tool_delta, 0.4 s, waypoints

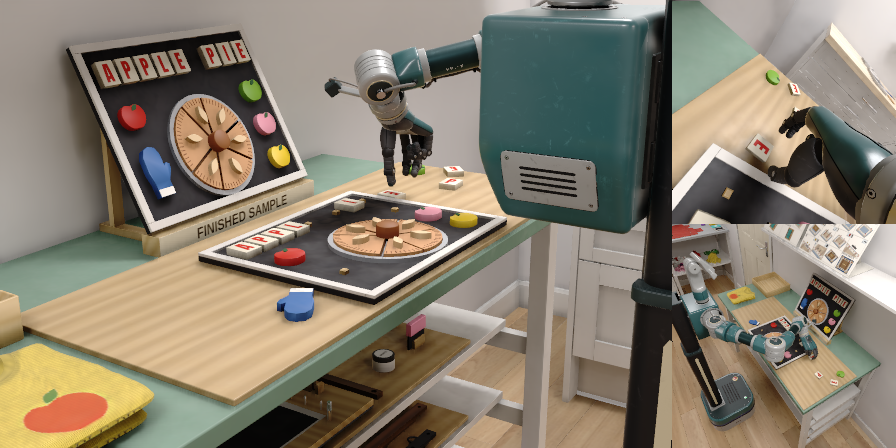R 111 418 1601, 2 100 2, 55 -2 84, 54, tips 15 12 124, 24 81 126, 7 82 125, -10 40 65, -21 39 59. Base. Camera 480, -1 30 95, 100 2 0

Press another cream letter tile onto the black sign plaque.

R465609503500501494499t500501500i500500500m500500500r499500501l500500499 B500500500
